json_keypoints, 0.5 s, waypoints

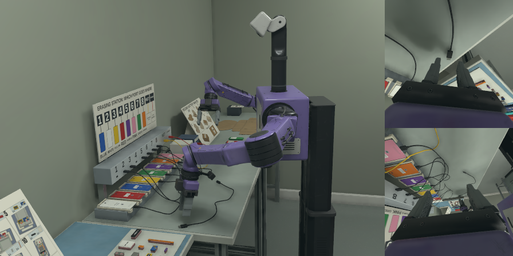R 361 -330 241, 12 56 -82, -98 21 0, 84. L 424 304 67, 19 7 -98, -34 94 0, 40. Base. Camera 262 1574 691, 9 -97 -24, -100 -8 -5
{"right": {"points": [346.7, -396.8, 339.3, 411.9, -340.4, 241.0, 310.3, -318.9, 240.8]}, "left": {"points": [401.6, 295.6, 184.5, 413.9, 332.2, 67.0, 434.7, 275.8, 67.0]}, "base": [0.0, 0.0, 0.000]}

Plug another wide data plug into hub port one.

{"right": {"points": [346.3, -397.0, 339.2, 411.9, -341.0, 240.9, 310.5, -318.7, 240.7]}, "left": {"points": [399.6, 296.4, 157.9, 413.6, 328.8, 40.4, 431.1, 280.6, 40.4]}, "base": [-0.1, 0.0, 0.000]}
